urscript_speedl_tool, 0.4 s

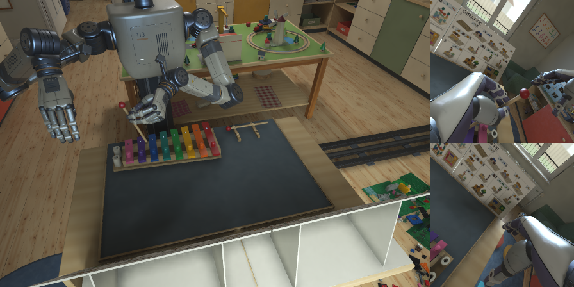R -397 469 610, 0 100 0, 38 0 -93, 96, tips 15 -12 123, 21 106 124, 4 106 125, -13 107 122, -28 104 102. L -265 509 704, -86 26 -44, -45 0 89, 3, tips 15 -37 123, 23 -55 125, 6 -55 125, -10 -43 56, -22 -42 51. Base. Camera 720, 0 66 75, 100 0 0

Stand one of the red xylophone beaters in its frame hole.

speedl(in_tool([0.000, 0.000, 0.000, 0.00, 0.00, 0.00]), a=5) # right
rq_move(0) # right
set_thumb([0.000, 0.000, 0.000]) # right
set_index([0.000, 0.000, 0.000]) # right
set_middle([0.000, 0.000, 0.000]) # right
set_ring([0.000, 0.000, 0.000]) # right
set_little([0.000, 0.000, 0.000]) # right
speedl(in_tool([-0.014, 0.020, 0.156, 0.07, 0.49, -0.02]), a=5) # left
rq_move(255) # left
set_thumb([0.000, 0.000, 0.000]) # left
set_index([0.000, 0.000, 0.000]) # left
set_middle([0.000, 0.000, 0.000]) # left
set_ring([0.000, 0.000, 0.000]) # left
set_little([0.000, 0.000, 0.000]) # left
set_base([0.000, 0.000, 0.000])
